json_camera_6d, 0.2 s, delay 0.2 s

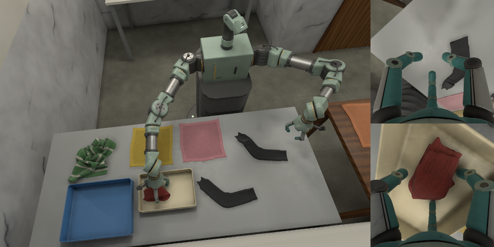R -151 363 1176, 1 70 71, -7 -71 70, 105, tips 0 -62 147, 54 31 147, -50 29 147. L 606 50 1190, 6 47 88, 9 88 -47, 47, tips 0 32 147, 27 -16 147, -27 -16 146. Base. Camera 2029, -5 -48 -88
{"right": {"position": [-0.151, 0.363, 1.176], "rotation": [-0.997, 0.063, -0.043, -0.075, -0.707, 0.703], "gripper": 0.105, "thumb": [0.000, -0.062, 0.147], "index": [0.054, 0.031, 0.147], "middle": [-0.050, 0.029, 0.147]}, "left": {"position": [0.606, 0.050, 1.190], "rotation": [0.994, -0.105, -0.010, 0.088, 0.878, -0.471], "gripper": 0.047, "thumb": [0.000, 0.032, 0.147], "index": [0.027, -0.016, 0.147], "middle": [-0.027, -0.016, 0.146]}, "base": [0.000, 0.000, 0.000]}

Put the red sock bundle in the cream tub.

{"right": {"position": [-0.154, 0.365, 1.178], "rotation": [-0.997, 0.055, -0.055, -0.077, -0.704, 0.706], "gripper": 0.104, "thumb": [0.000, -0.062, 0.146], "index": [0.054, 0.031, 0.146], "middle": [-0.048, 0.029, 0.148]}, "left": {"position": [0.606, 0.050, 1.190], "rotation": [0.994, -0.105, -0.010, 0.088, 0.878, -0.471], "gripper": 0.047, "thumb": [0.000, 0.032, 0.147], "index": [0.027, -0.016, 0.147], "middle": [-0.027, -0.016, 0.147]}, "base": [0.000, 0.000, 0.000]}
